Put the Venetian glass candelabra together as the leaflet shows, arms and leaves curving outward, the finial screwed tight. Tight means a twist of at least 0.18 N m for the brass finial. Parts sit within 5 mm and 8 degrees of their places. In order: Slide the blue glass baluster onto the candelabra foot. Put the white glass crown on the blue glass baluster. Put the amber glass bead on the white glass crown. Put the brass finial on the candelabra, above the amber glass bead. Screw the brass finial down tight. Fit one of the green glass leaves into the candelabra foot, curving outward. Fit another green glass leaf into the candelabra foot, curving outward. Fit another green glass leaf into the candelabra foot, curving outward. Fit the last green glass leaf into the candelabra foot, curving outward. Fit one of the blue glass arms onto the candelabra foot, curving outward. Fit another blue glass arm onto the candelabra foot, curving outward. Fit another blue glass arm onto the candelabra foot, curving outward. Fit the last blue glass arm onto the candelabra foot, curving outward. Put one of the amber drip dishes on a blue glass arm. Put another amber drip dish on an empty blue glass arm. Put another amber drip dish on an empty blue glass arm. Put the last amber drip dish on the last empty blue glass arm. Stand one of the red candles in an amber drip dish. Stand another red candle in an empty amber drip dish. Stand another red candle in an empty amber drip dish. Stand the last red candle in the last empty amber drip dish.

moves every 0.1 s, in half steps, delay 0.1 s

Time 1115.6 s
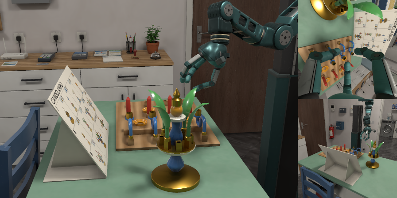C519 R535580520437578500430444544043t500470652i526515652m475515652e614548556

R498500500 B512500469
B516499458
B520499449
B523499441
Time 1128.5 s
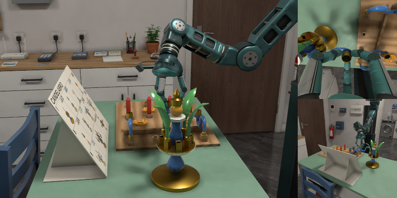C519 R518597517501600491541508591033t500473652i520511651m478513651e586564543

R500462500
R492452508504494501500
R482466522509482504500
R473486535512472508500
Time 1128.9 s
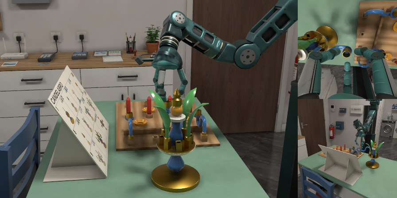C519 R517590518500600493538507592043t500470652i526515652m474515652e584562543

R468500538514468507500
R466508538514466507500
R467510536512464508500
R471512533508462508500
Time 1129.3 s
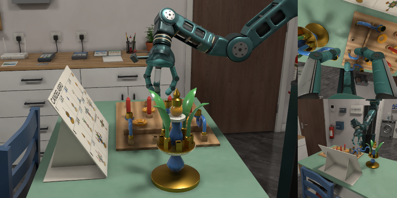C519 R510590526496600501516499599043t500470652i526515652m474515652e578556545

R472510531506462507500
R477510528505466505500
R482508520503474505500
R490508512503482503500
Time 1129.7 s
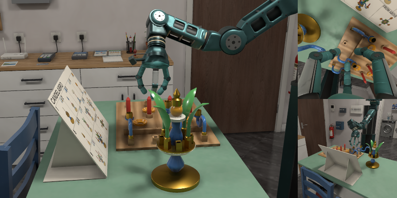C519 R505592532491599504491495599043t500470652i526515652m474515652e573550547

R497504505
hold
hold
B495500496
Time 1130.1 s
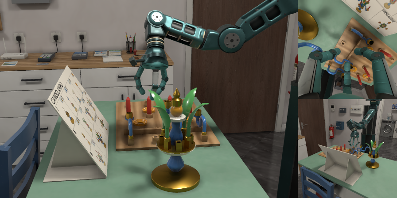C519 R504593533489599504485494599043t500470652i526515652m474515652e572549548

B483500485
B468501471
R507496511 B460501462
R509492514 B462501464
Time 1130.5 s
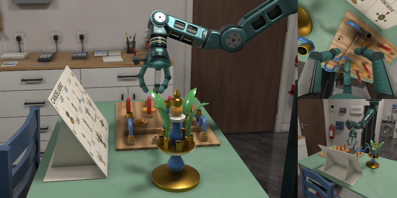C519 R508594545490599505491494599043t500470652i526515652m474515652e576549555

B475501477
hold
R487510480
R483512479
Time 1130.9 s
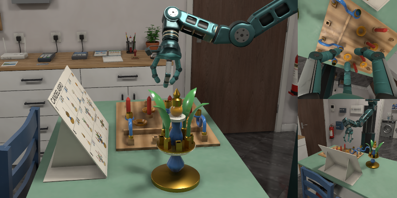C519 R517592563489599504496495600043t500470652i526515652m474515652e585549568

hold
hold
hold
hold
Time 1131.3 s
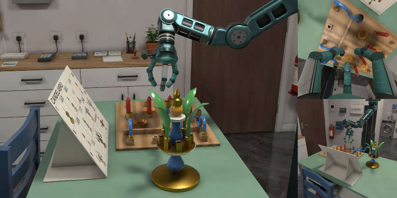C519 R514593559490599505496494600043t500470652i526515652m474515652e584549567

hold
R494504493
hold
R502502502
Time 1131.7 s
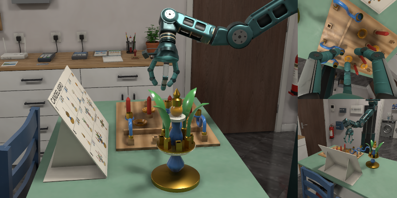C519 R515593559490599505496494600043t500470652i526515652m474515652e584549567

R516512507500494498500
R527528510499486494500
R537548510497478488500
R543560509497476486500
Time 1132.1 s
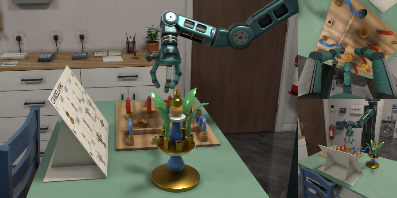C519 R518597561492600504489495599043t500470652i526515652m474515652e585550568

R542562505495478489500
R534556505496482491500
R524540505497488495500
R511526504
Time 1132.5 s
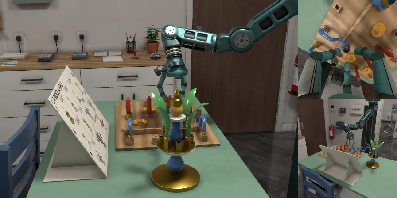C519 R526609562500600501475499597043t500470652i526515652m474515652e587553569

R504512501500498498500
R500504498
hold
hold
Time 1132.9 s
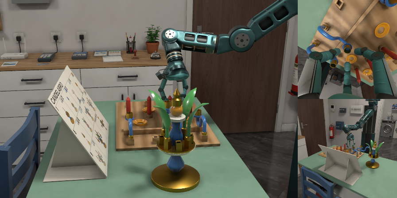C519 R527611562501600500473500596043t500470652i526515652m474515652e587552570

hold
R502518502500500502500
R500536500
R502546500
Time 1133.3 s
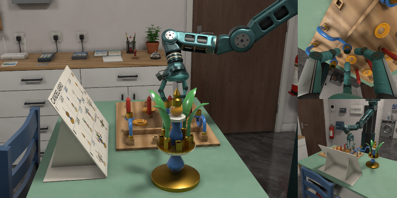C519 R527614562500600500473500596043t500470652i526515652m474515652e587553569

R498540498
R500534500
R500522500
R500512502
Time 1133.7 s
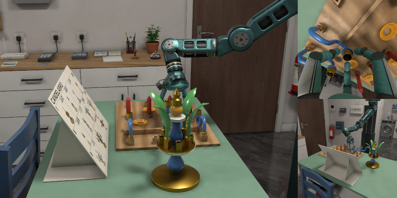C519 R527622562500600500473500596043t500470652i526515652m474515652e587552569

hold
R500500500
hold
Rt500503500i498499500m502499500
Rt500505500i496498500m504498500
hold
